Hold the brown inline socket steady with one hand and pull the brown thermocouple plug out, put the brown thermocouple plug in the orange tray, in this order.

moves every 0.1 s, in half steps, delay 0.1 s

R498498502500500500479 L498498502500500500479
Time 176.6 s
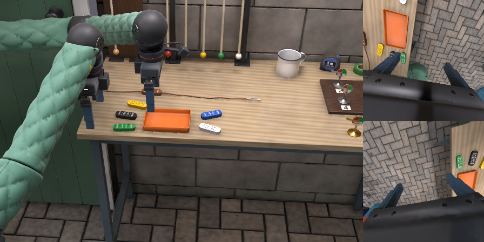C538 R445693505500600500507500600110e393691404 L483694524500600500493500400110e417690619

R497500508500486500500e500488500 L515504485500500496500e503484484
R499502514500466500460e499464494 L541514464499500492460e504448474
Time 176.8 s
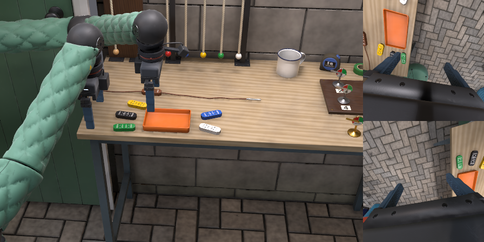C538 R445694506500600500503500600089e393689403 L484695523501600500493500400097e417688618

R502502518502450500479e493442491 L564520456499502488470e505426464
R506506521502440498477e493430493 L584526463497500484470e506448452
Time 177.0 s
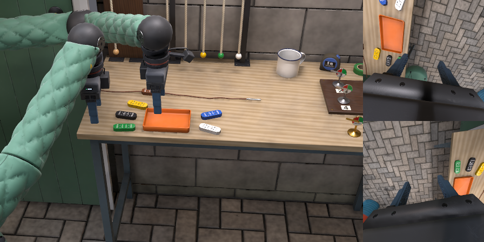C538 R445695508500600501485499599068e392682402 L491698518505600500492501400067e417679615

R510506519502436498500e492426497 L594528480498500482500e507484448
R516506518502434500500e499450506 L600530499498502480500e506504450
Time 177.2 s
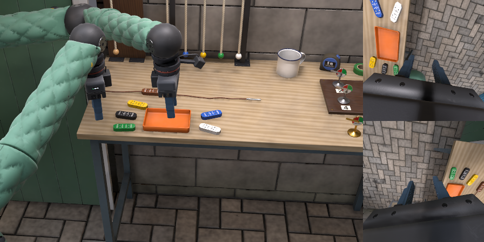C538 R446696510500600501461499592046e391673401 L501701515511599499492500400046e418676611

R521506514502434500500e509490517 L602530525498502480500
R523508514502436500500e514516521 L604530546498500482500
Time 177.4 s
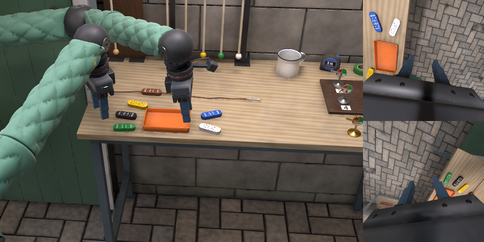C538 R449697511499600502439498579046e392670403 L513704517518598499491500400046e418677608

R521504510502448498500 L590524552497500484500
R515502507502460498500 L564516546499500488500
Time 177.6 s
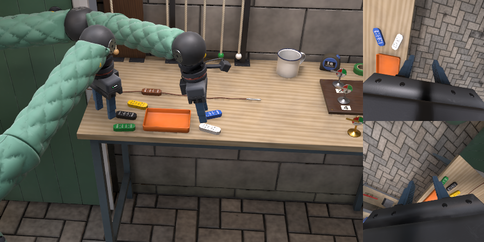C538 R452698512499600502424498565046e392672404 L523708522523597498491500400046e418678608

R508500503500478500500 L533504531501500492500
R500498502500492500500 L513498515
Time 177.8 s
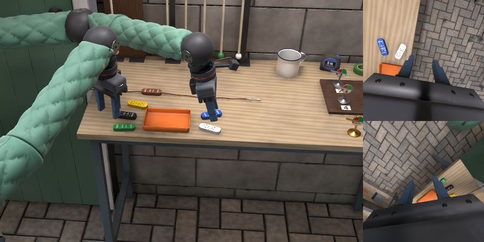C538 R453698512499600503418497558046e393673405 L528709525525597498491500400046e418679608

R498496502
hold
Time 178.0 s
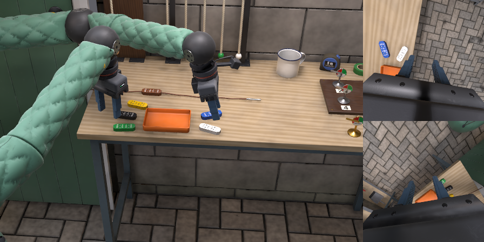C538 R453698512499600503418498557046e393673405 L528709526526597498491500400046e418679608

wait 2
L496496502
R496494502 L494494501
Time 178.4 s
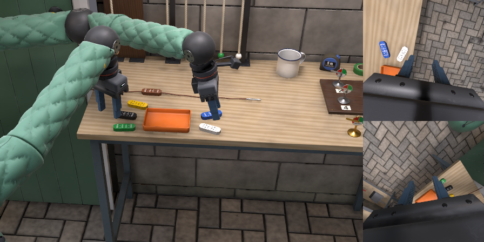C538 R453698513499600503418497557046e393673405 L528709526526597498491501400046e418679608

hold
R496496502
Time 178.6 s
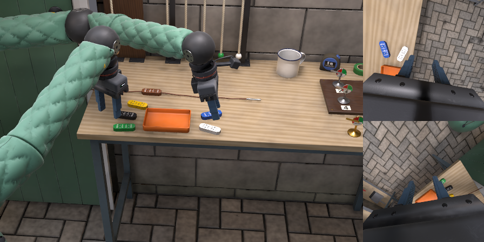C538 R453698513499600503418498557046e393673405 L528709526526597498491501400046e418679609

hold
hold
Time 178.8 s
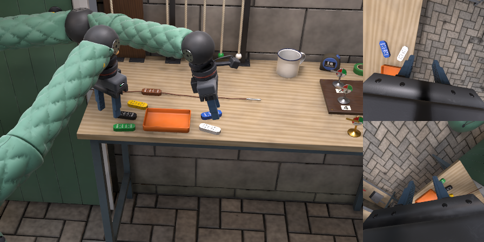C538 R453698513499600503418498557046e393673405 L528709526526597498491500400046e418679609

R498496502 L498494502
R498486502e505496507 L498486502e502496478
R498470502e503482508 L498470500e504480480
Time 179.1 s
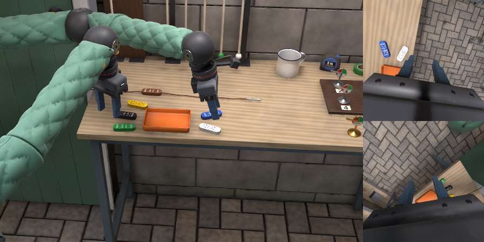C538 R453698513499600503418497557046e393672405 L528708526526597498491500400046e418678608

R496454502e505468507 L496454500e504468480
R496446502e505462509 L496446502e502462478
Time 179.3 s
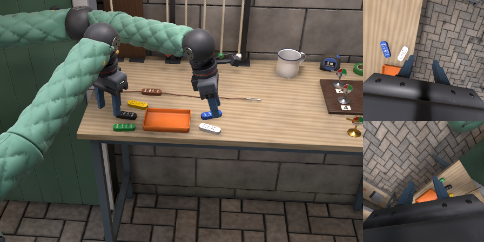C538 R453694513499600503418497557046e393667405 L528705526526597498491500400046e418673609

R498442502e505458509 L498442502e502458476
R498448502e505462509 L498446502e504462476
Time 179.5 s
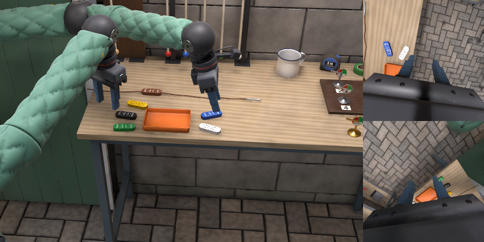C538 R453688513499600503418498557046e393662405 L528698526526596498491500400046e418668609

R500452500e505464509 L498450500e504462476
R500454500e505464507 L498454500e504464478
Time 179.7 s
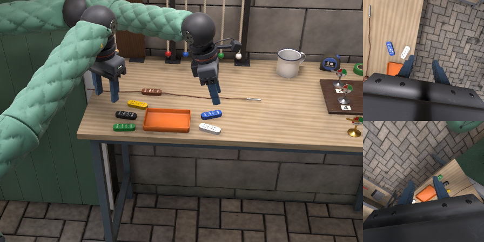C538 R453682513499600503418498557046e393657405 L528693526526597498491500400046e418663608

R498460502e505468507 L498462502e504468480
R496474502e505480507 L496476502e502482480
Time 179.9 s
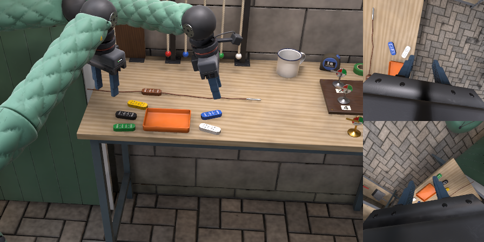C538 R453678513499600503418497557046e393652405 L528688526526597498491500400046e418658609

Le502498478
hold
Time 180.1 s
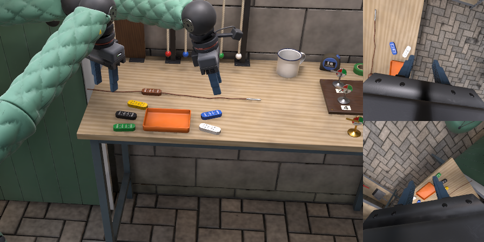C538 R452676513499600503418498557046e393651404 L528687526526597498491500400046e418657609

R500498502
hold
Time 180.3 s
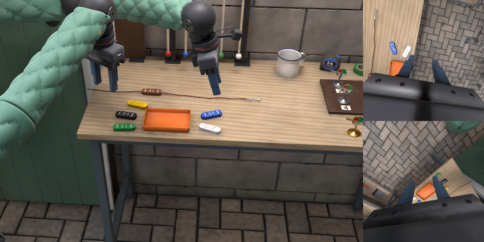C538 R453676513499600503418497557046e393651405 L528687526526597498491501400046e418657609

hold
Le504518474
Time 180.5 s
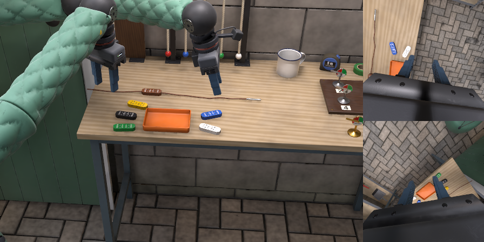C538 R453676513499600503418497557046e393651405 L528687526526597498491501400046e418657609

Le505542468
Le508562461
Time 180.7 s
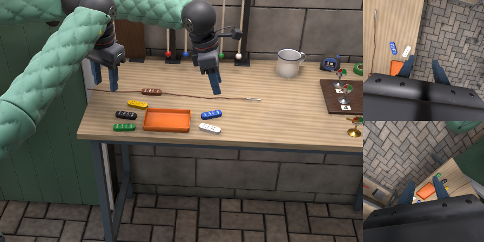C538 R453676513499600503418498557046e393650405 L528686526526596498491500400046e419660608

Le506570456
Re505508507 Le504564452
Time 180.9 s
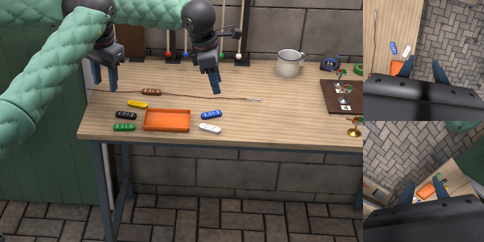C538 R453676513499600503418498557046e393651405 L528687526526597498491500400046e419665606

Le501578442
L496502500500500500500e499570442
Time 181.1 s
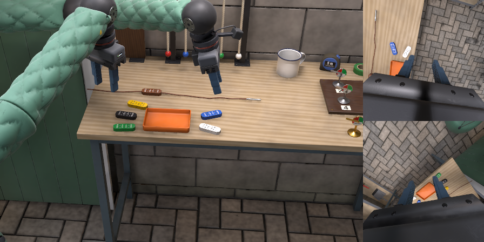C538 R453676513499600503418498557046e393651405 L528687526526597498491500400046e419674602

Le499550442
Le497546442
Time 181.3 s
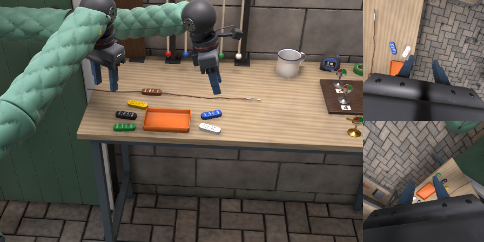C538 R453676513499600503418497557046e393650405 L528687526526597498491500400046e419680598

Le495544439
Le496538437
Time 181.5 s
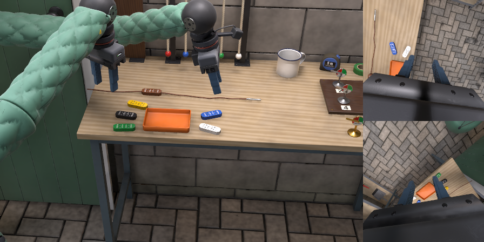C538 R453676513499600503418498557046e393651405 L528687526526597498491500400046e418685594

Le493532439
Le492532435
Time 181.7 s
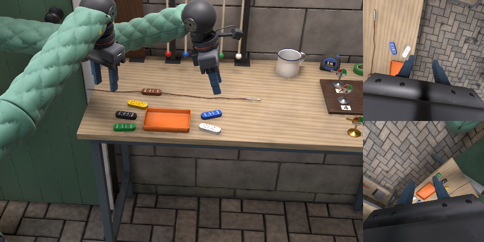C538 R453676513499600503418498557046e393651405 L528687526526597497491500400046e417690588

Le492526433
Le490522435
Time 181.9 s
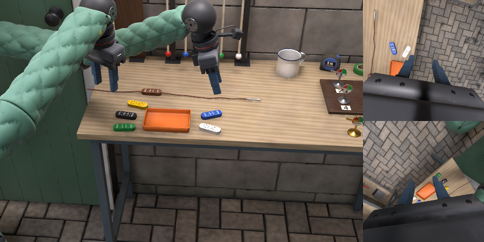C538 R453676513499600503418497557046e393651405 L528687526526597497491500400046e416694582

Le490516437
Le489512439
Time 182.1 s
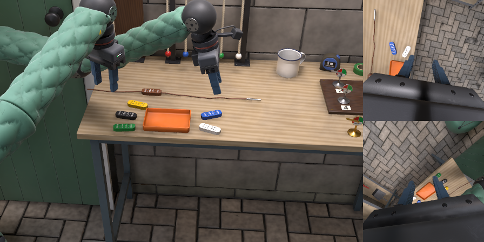C538 R453676512499600503418497557046e393651405 L528687526526597497491500400046e415697577

hold
L498498502
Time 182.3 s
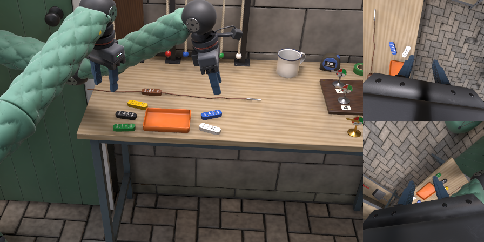C538 R453676512499600503418497557046e393651405 L528687526526597497491500400046e414698572

hold
hold
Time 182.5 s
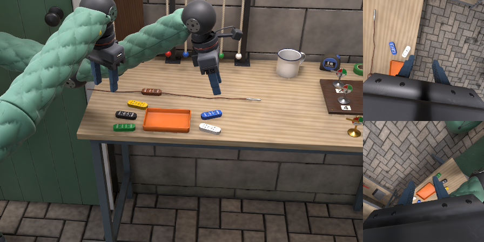C538 R453676513499600503418497557046e393651405 L528687526526597498491500400046e414698573

hold
R516520524498480498500 L499512538496502478500
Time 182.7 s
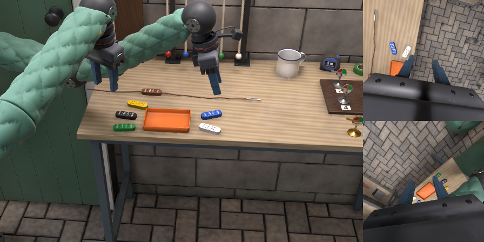C538 R453676513499600503418498557046e393651405 L528687526526596498491500400046e414698573

R534542547496462498500 L497530576494504455500
R540556566494454497500 L489544599493504447500e450650590
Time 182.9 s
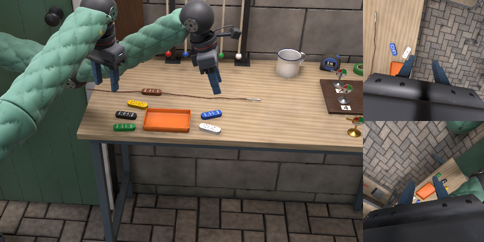C538 R455679516500600502412499548046e396653410 L528689532537593496490500400046e411712582

R539554562494452497500 L476538590491504445500
R530548551494456497500 L465532575492504451500
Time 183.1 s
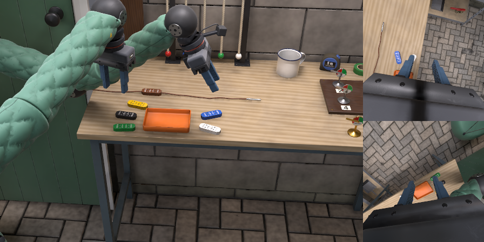C538 R460686523500600500405500533046e399655417 L527694542554584493489499401046e404728591

R520540542496464496500 L463522559496504459500
R512520525498478496500 L475510532498502476500
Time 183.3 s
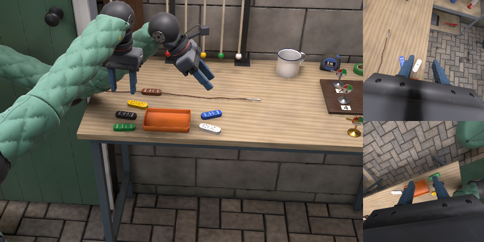C538 R463691528501600498402501517046e401657422 L523697549568573490487499401046e397740599

R503506508 L489504511499502490500
R498498502 L496496502
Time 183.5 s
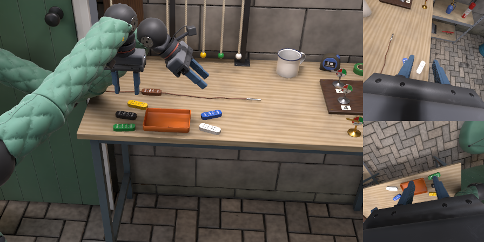C538 R464693530502600497401502511046e402658423 L521699552573567489486499401046e395743601

hold
R498496500 L498498500
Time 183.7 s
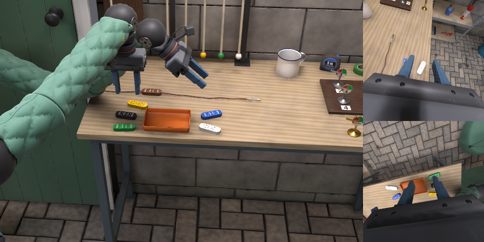C538 R464693530502600497401502511046e402658423 L521699552573567489486499401046e395743602

R498496498 L498498496
R498496496
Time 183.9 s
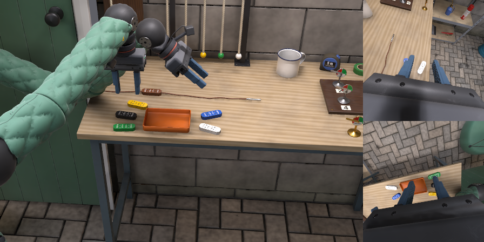C538 R464693531502600497401502511046e402658423 L521699553573567488485499401046e395743602

R499496494 L499496494500498500500
hold
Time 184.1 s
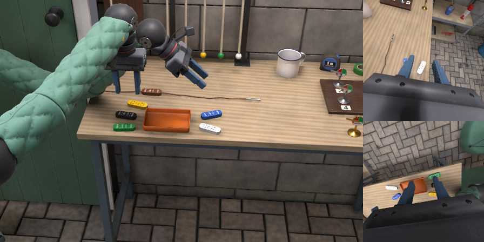C538 R465693530502600497401502511046e402658423 L521699552573567489486499401046e395743601

L498496496
hold
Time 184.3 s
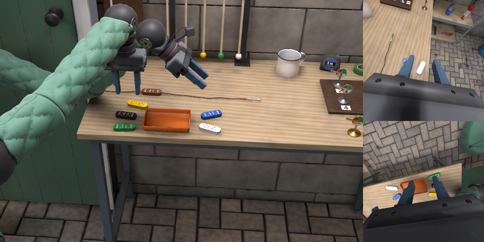C538 R465693530502600497401502511046e402658423 L521699552573567489486499401046e395743601

hold
hold
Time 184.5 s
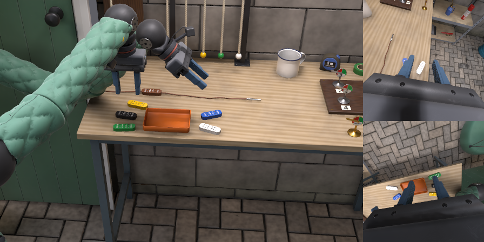C538 R465693530502600497401502511046e402658423 L521699551573567489486499401046e395743601

Le498506474
Le493514449
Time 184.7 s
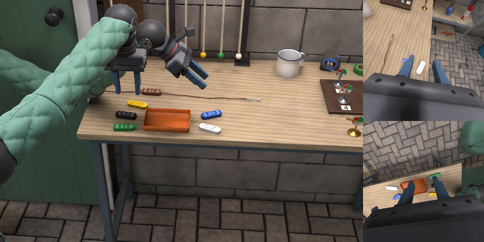C538 R465693530502600497401502511046e402658423 L521699551573567489486499401046e395744599

Le492514437
L502500500
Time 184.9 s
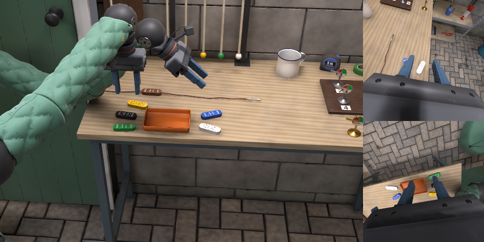C538 R464693530502600497401502511046e402658423 L520698551573567489486499401046e394744598

hold
hold
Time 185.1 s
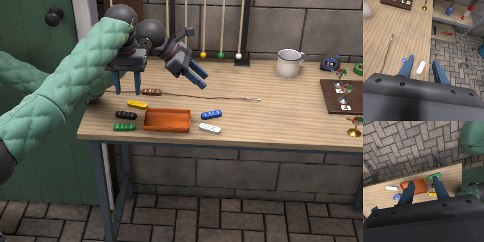C538 R465693530502600497401502511046e402658423 L521699551573567489486499401046e395744598

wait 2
R498496500 L498494500
R498488500e503498508 L498486500e500488496
